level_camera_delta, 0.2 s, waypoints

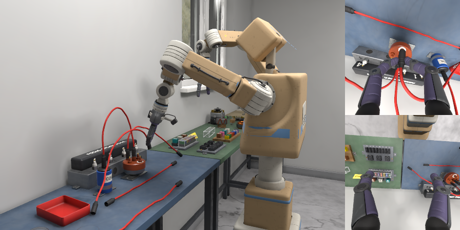R 161 124 1581, 0 100 0, -44 0 -90, 126, tips 0 -74 146, 0 74 147. L -102 305 1264, -32 94 13, -14 8 -99, 9, tips 0 11 144, 0 -14 146. Base. Camera 465, 0 15 99, 100 0 0

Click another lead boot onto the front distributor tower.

R500500500 L483502508495506510491t500460468i500556446 B500500500
